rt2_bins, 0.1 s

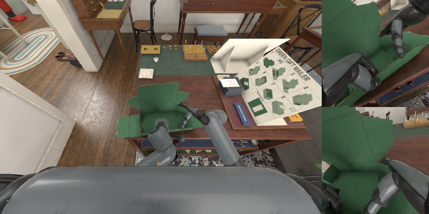R 429 -109 854, -16 72 -68, 98 3 -20, 96, tips 19 -37 106, 32 131 105, 6 131 108, -20 130 104. L 344 -24 854, -2 -9 -100, -100 -4 3, 0, tips 17 -36 123, 24 -50 124, 6 -50 122, -13 -48 120. Base. Head 0 58. Camera 115 0 1468, 53 0 -85, 0 -100 0

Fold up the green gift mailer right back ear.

0 130 128 130 127 131 132 0 127 128 128 128 128 128 128 128 128 128 128 128 130 127 128 128 126 136 255 128 128 128 128 128 128 128 128 128 128 128 128 128 128 128 128 128
